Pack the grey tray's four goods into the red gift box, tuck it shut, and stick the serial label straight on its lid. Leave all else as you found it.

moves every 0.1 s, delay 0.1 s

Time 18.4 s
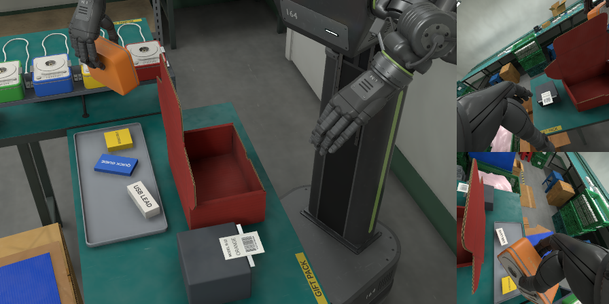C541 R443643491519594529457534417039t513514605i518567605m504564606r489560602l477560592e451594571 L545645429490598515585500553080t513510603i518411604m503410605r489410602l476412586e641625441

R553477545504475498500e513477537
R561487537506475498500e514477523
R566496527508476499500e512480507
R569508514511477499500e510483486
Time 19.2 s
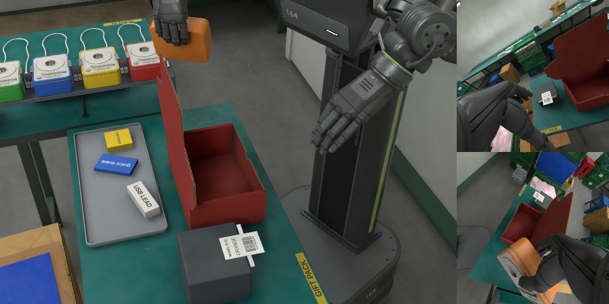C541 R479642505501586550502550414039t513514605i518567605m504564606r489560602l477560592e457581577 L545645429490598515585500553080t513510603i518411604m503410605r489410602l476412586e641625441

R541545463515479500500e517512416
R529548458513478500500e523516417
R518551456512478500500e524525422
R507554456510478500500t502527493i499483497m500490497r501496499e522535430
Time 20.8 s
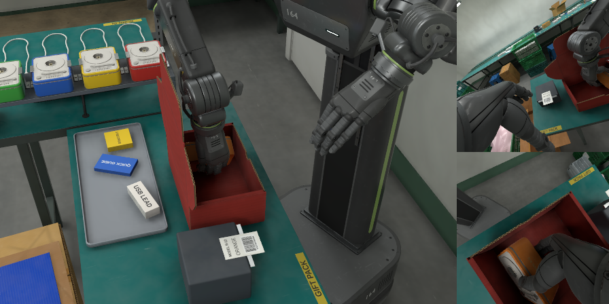C541 R489696476470570565540571442039t514514605i518567605m504564605r490560602l477560592e470613522 L545645428490598515585500553080t513510603i518411604m503410605r489410602l476412586e641625441

hold
hold
R502500497499501500500t500514498i500492499m500495499r500498500
R503501493t500501500i500499500m500499500r500499500e503509496
R505502490497502501500t500499500i500501500m500501500r500501500l500501500e503512495
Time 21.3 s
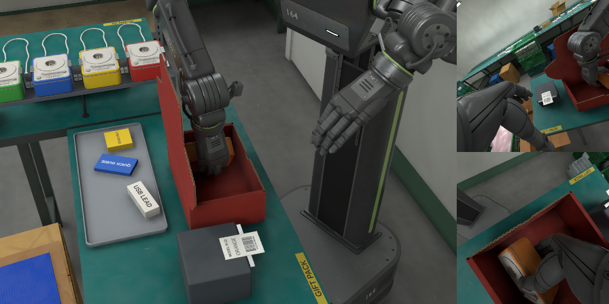C541 R490697476470570565539571441040t514513605i518567605m503564605r490560603l477560592e470615522 L545645429490598515585500553080t513510603i518411604m503410605r489410602l476412586e641625441

R505503489497502501500t500499500i500502500m500502500r500502500l500502500e503512496
R505504490496503501500t500499500i500502500m500503500r500503500l500503500e502512497
R505504491495503501500t500498500i500503500m500503500r500503500l500504500e500512499
R505505492495503501500t500492500i500508500m500508500r500512500l500512500e500512499
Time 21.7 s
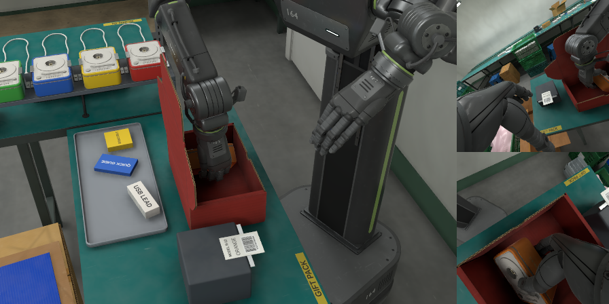C541 R491698472471572563537569438044t513511605i518569605m503566606r490563603l477562592e470618521 L545645428490598515585500553080t513510603i518411604m503410605r489410602l476412586e641625441

R504506493495502501500t500487500i500513500m500512500r500517499l500517498e500511499
R504507494495502501500t499488500m500512500r500518499l500515497e500512499
R504507494495502501500r500511499e500512499
R503509496496502501500i500502500r500503500e499513500
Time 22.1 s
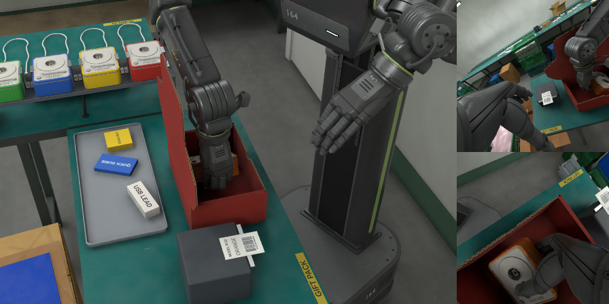C541 R492700469472575560535567434066t513501605i518581605m503577606r489578602l477578590e470621521 L545645428490598515585500553080t513510603i518411604m503410605r489410602l476412586e641625441

R502510497497502501500e500515500
R501512499e501516499
R501513498i500499500e502518499
R502509497499500500500m500500499e503515498
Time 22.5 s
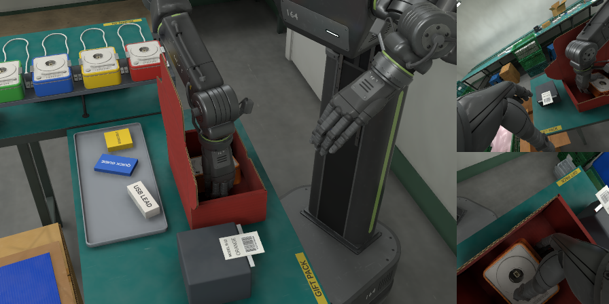C541 R493704468473576559533565431072t512497605i518584605m503581606r489581602l477580590e470626521 L545645429490598515585500553080t513510603i518411604m503410605r489410602l476412586e641625441

R503505495e505514496
R504499493i500499500e505511497
R504497492e506509496
Re505507496
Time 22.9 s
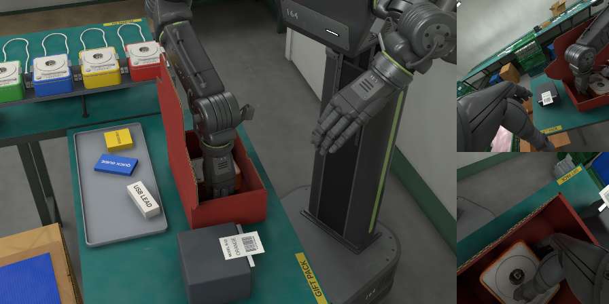C541 R494705466473577558533564431071t512497605i518582606m503581605r489581602l477580590e471629521 L545645429490598515585500553080t513510603i518411604m503410605r489410602l476412586e641625441

Ri500499500
R501498500
Ri500499500
hold
hold
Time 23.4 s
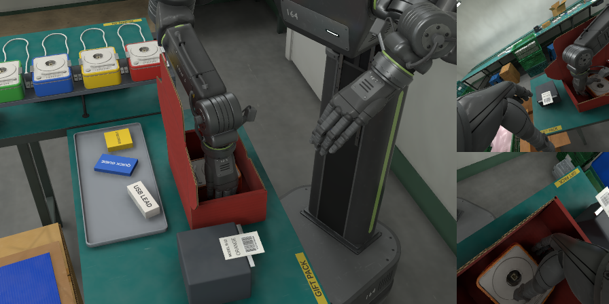C541 R494705464472577558533564431071t512497605i518581605m503581605r489581602l477580590e472631520 L545645429490598515585500553080t513510603i518411604m503410605r489410602l476412586e641625441

R500486502t500494499i500506499m500506500r500506500l500506497e497498502
R500472503m500507500r500507500e495488503
R499455511498501499500l499506497e486467511 Le500500500
R497445521496502499500i500502500e481445519
R496443535493503497500e473436533
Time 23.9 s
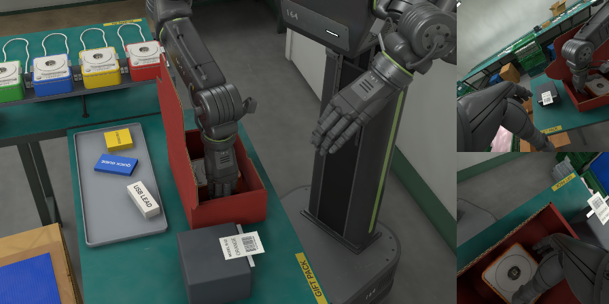C541 R494698465473577558533564430081t512492604i518586605m503587605r489588602l477585587e470627521 L545645428490598515585500553080t513510603i518411604m503410605r489410602l476412586e641625441

R494444546490504497500e468439547
R491449555488505496500
R489452560487506496500
R486455562486507495500
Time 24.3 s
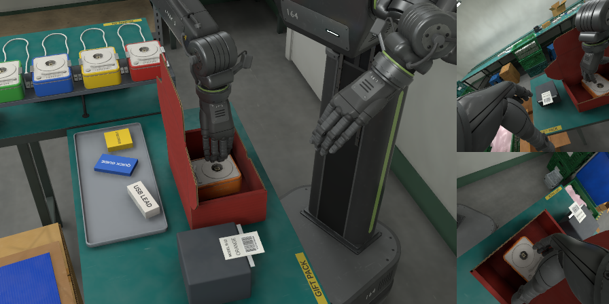C541 R493681476476583550532556423081t512491604i518587605m503588605r489588602l476587587e460608534 L545645428490598515585500553080t513510603i518411604m503410605r489410602l476412586e641625441

R483457562485507496500
R477457560483508496500
R470457556482510497500
R461457548481512498500
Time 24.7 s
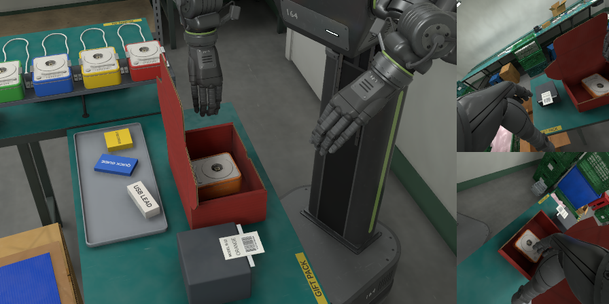C541 R488667495483591537528540413081t512491604i518587605m503588605r489588602l476587587e450600561 L545645429490598515585500553080t513510603i518411604m503410605r489410602l476412586e641625441

R453459538481513499500
R446466525482513500500
R441477514484513500500
R440496503488512499500
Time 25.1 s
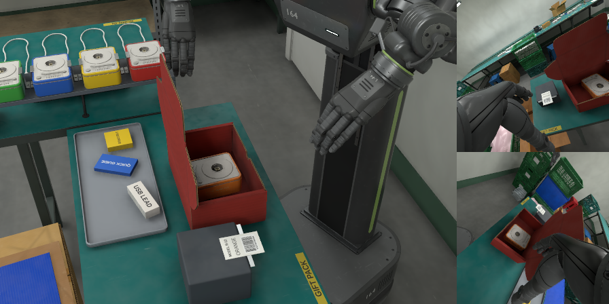C541 R475655507488598518516520403081t512491604i518587605m503588605r489588602l476587587e448603591 L545645429490598515585500553080t513510603i518411604m503410605r489410602l476412586e641625441

R442514495492510497500
R446532488495508496500
R451544484497506494500e494518489
R457553480498505494500
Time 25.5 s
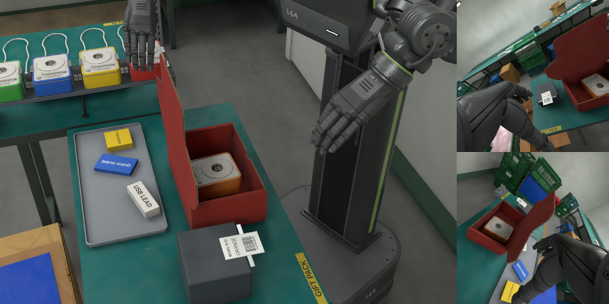C541 R456656506493599508505509401081t512491604i518587605m503588605r489588602l476587587e449609600 L545645429490598515585500553080t513510603i518411604m503410605r489410602l476412586e641625441

R463558477498505494500
R469560472497507495500
R473561469496509495500
R479561468494510497500e494524466
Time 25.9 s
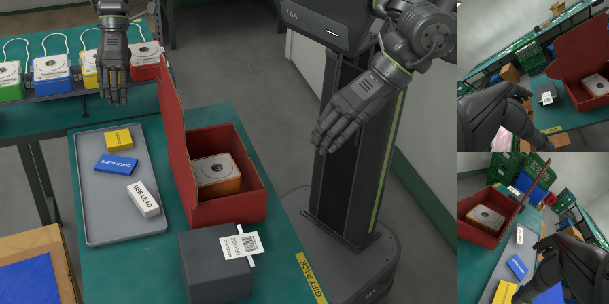C541 R444673499501600507500507400081t512491604i518587605m503588605r489588602l476587587e446616593 L545645429490598515585500553080t513510603i518411604m503410605r489410602l476412586e641626441

R484560468492511498500
R490556474492509499500
R495551480493507500500
R498543488495505500500
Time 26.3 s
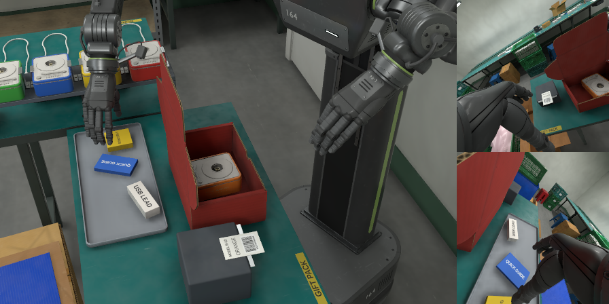C541 R437692489505600500489501401081t512491604i518587605m503588605r489588602l476587587e444624583 L545645429490598515585500553080t513510603i518411604m503410605r489410602l476412586e641626441

R500535493
R501523497
hold
hold
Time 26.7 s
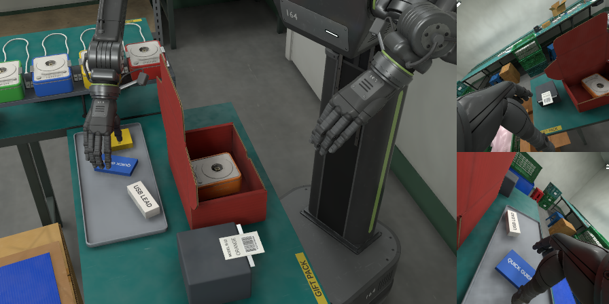C541 R436705486505600496485497401081t512491604i518587605m503588605r489588602l476587587e444631578 L545645429490598515585500553080t513510603i518411604m503410605r489410602l476412586e641626441

hold
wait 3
R501500500
hold
hold
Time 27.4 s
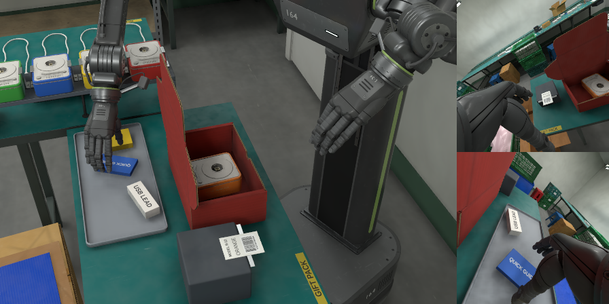C541 R437705485505600496484496401081t512491604i518587605m503588605r489588602l476587587e444631578 L545645429490598515585500553080t513510603i518411604m503410605r489410602l476412586e641626441

hold
R501508502t500505501i500495501m500496501r500498500l501498501
R502517502t500511501i500490501m500490501r500492500l501494503
R502521502t500514500i500487500m500487500r500488500l501491504e501507492
R501518502t500511500i500489500m500489500r500489500l500491504e501506493
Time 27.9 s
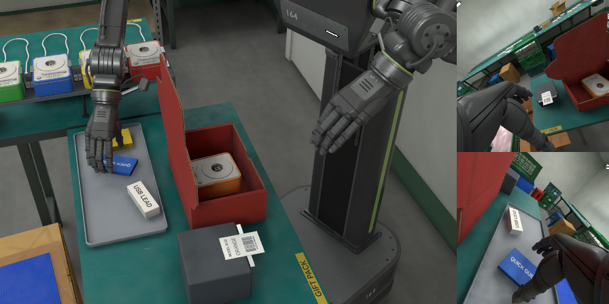C541 R437707485505600496484496401075t512496605i518582606m503584605r489586602l477585588e445632577 L545645429490598515585500553080t513510603i518411604m503410605r489410602l476412586e641626441

Rt500510500i500490500m500489500r500489500l500491503e501504496
Rt500512500i500488500m500488500r500488500l500490501
Rt500507500i500490500m500489500r500488500l500488500
R500503501t501510500i500499500m500495500r500495500l500494500
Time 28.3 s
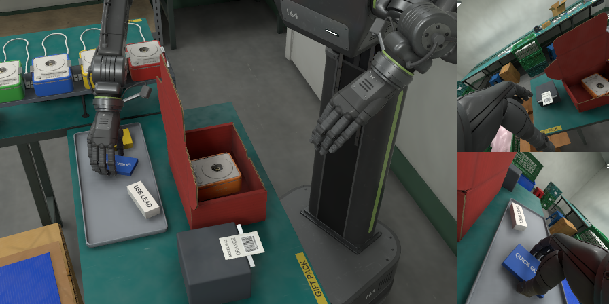C541 R437711486505600496485497401050t512506605i518568606m503569606r489571602l477572592e445633576 L545645429490598515585500553080t513510603i518411604m503410605r489410602l476412586e641625441

Rt501503500i500499500m500500499r500494500l500496500
Rt501509499i500496499m500500499r500499500l500497500
Rt501514499i500493499m500498499
Rt501515499i500493499r500498499
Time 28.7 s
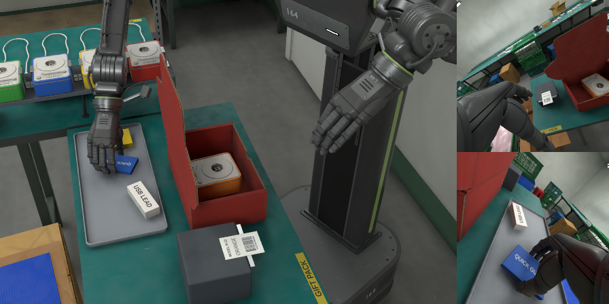C541 R437711486505600496485497401047t512506604i518566606m503566605r489565603l477565592e445633576 L545645429490598515585500553080t513510603i518411604m503410605r489410602l476412586e641625441

Rt501516499i500493499m500496500r500498499l500498500
R500502501t501516499
R500501501r500499500
R500498501
R500493501
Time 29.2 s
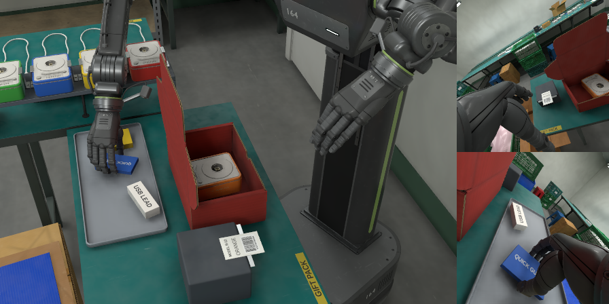C541 R437711486505600496484497401046t512507604i518565605m503565605r489565602l477562592e445633576 L545645429490598515585500553080t513510603i518411604m503410605r489410602l476412586e641625441

R500486501
R500481501
R501479501
R501484501
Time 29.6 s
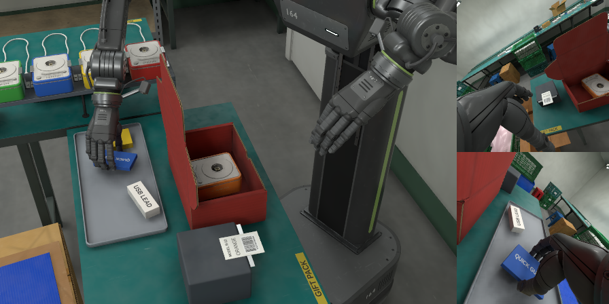C541 R437708486504600496485496401045t512508605i518566605m503565606r489565602l477561592e445632577 L545645429490598515585500553080t513510603i518411604m503410605r489410602l476412586e641625441

hold
hold
hold
Rt500516498i499492499m500496498
hold
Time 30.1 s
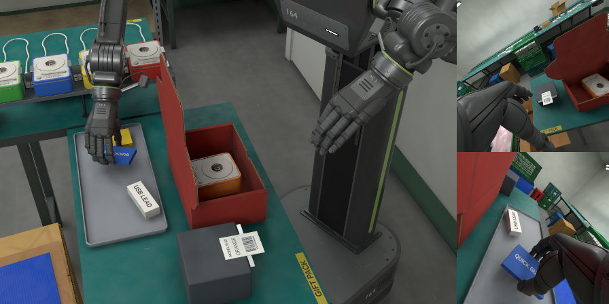C541 R437705486505600496484496401045t512508605i518566605m503565606r489565602l477561592e444630578 L545645429490598515585500553080t513510603i518411604m503410605r489410602l476412586e641625441

R501494501
R501483502500501499500
R501468505501502498500
R500454510501503496500e499478515
